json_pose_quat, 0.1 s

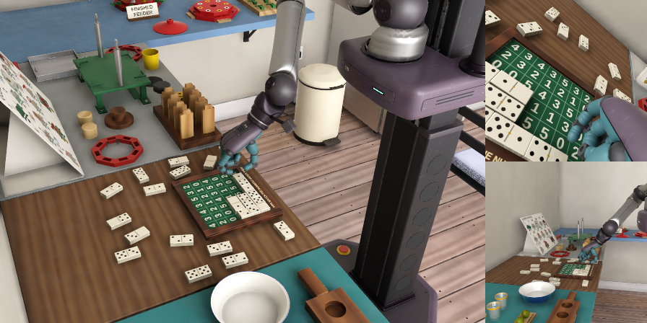R 401 -91 34, 0 0 -100, 100 -4 0, 17, tips 17 25 107, 17 69 107, 6 43 74, -10 40 66, -21 39 60. Base. Camera 910 896 869, -38 -72 -58, -89 45 3
{"arm": {"position": [0.401, -0.091, 0.034], "rotation": [0.001, 0.723, 0.691, 0.001], "gripper": 0.017, "thumb": [0.017, 0.025, 0.107], "index": [0.017, 0.069, 0.107], "middle": [0.006, 0.043, 0.074], "ring": [-0.010, 0.040, 0.066], "little": [-0.021, 0.039, 0.060]}, "base": [0.000, 0.000, 0.000]}

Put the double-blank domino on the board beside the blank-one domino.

{"arm": {"position": [0.415, -0.137, 0.037], "rotation": [0.000, 0.807, 0.591, 0.001], "thumb": [0.017, 0.024, 0.107], "middle": [0.006, 0.044, 0.074]}}
